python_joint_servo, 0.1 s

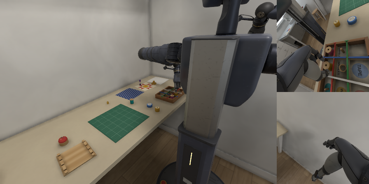R joints 113 33 -83 110 -100 89 -111, 501 -60 402, 0 0 -100, 99 15 0, 96, tips 15 -12 123, 21 106 124, 4 106 125, -13 107 122, -28 104 102. L joints 71 75 -96 110 113 -85 -118, 313 331 73, -1 -2 -100, 84 54 -2, 17, tips 16 -25 124, 16 -70 125, 7 -45 63, -10 -43 56, -22 -41 51. Torso joints 714. Base. Camera -635 -127 542, 66 62 -42, 66 -75 -6
right.servo_j([1.975, 0.569, -1.449, 1.920, -1.739, 1.546, -1.931])
right.gripper.move(0.096)
right.move_thumb(0.015, -0.012, 0.123)
right.move_index(0.021, 0.106, 0.124)
right.move_middle(0.004, 0.106, 0.125)
right.move_ring(-0.013, 0.107, 0.122)
right.move_little(-0.028, 0.104, 0.102)
left.servo_j([1.245, 1.309, -1.668, 1.914, 1.968, -1.483, -2.062])
left.gripper.move(0.017)
left.move_thumb(0.016, -0.025, 0.124)
left.move_index(0.016, -0.070, 0.125)
left.move_middle(0.007, -0.045, 0.063)
left.move_ring(-0.010, -0.043, 0.056)
left.move_little(-0.022, -0.041, 0.051)
torso.move(0.714)
base.move(0.000, 0.000, 0.000)

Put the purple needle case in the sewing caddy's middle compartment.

right.servo_j([1.975, 0.567, -1.449, 1.919, -1.740, 1.546, -1.931])
left.servo_j([1.264, 1.414, -1.629, 1.889, 2.038, -1.492, -2.024])
left.gripper.move(0.018)
left.move_thumb(0.015, -0.023, 0.124)
left.move_index(0.016, -0.071, 0.125)
left.move_middle(0.007, -0.044, 0.069)
left.move_ring(-0.010, -0.041, 0.063)
left.move_little(-0.021, -0.039, 0.057)
